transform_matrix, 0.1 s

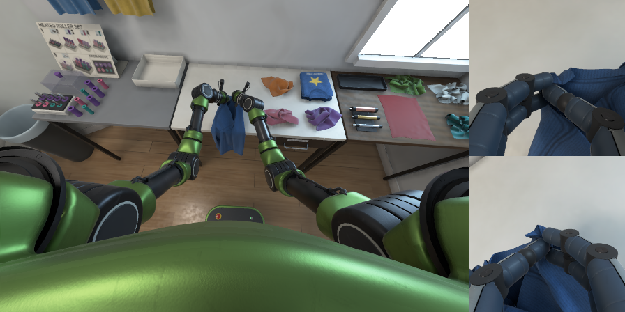R 780 5 902, 71 0 -70, -29 -91 -29, 0, tips 0 -6 145, 12 4 147, -12 5 145. L 780 106 900, 71 0 -70, -15 -98 -15, 0, tips 0 4 143, 12 -3 146, -12 -4 146. Base. Head 3 66. Camera 95 3 1600, 40 2 -91, 5 -100 0
right matrix: 0.637 -0.289 0.715 0.780 -0.410 -0.912 -0.004 0.005 0.653 -0.291 -0.699 0.902; gripper: 0.000; thumb: 0.000 -0.006 0.145; index: 0.012 0.004 0.147; middle: -0.012 0.005 0.145
left matrix: 0.686 -0.152 0.712 0.780 -0.216 -0.976 0.000 0.106 0.695 -0.153 -0.703 0.900; gripper: 0.000; thumb: 0.000 0.004 0.143; index: 0.012 -0.003 0.146; middle: -0.012 -0.004 0.146
base: 0.000 0.000 0.000
head: 0.049 1.151

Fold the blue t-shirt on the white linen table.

right matrix: 0.626 -0.284 0.726 0.800 -0.410 -0.912 -0.004 0.004 0.663 -0.296 -0.688 0.902; thumb: 0.000 0.019 0.130; index: 0.012 -0.018 0.135; middle: -0.012 -0.011 0.137
left matrix: 0.674 -0.150 0.723 0.800 -0.210 -0.978 -0.006 0.105 0.708 -0.148 -0.691 0.900; thumb: 0.000 -0.016 0.131; index: 0.012 0.017 0.136; middle: -0.012 0.014 0.136
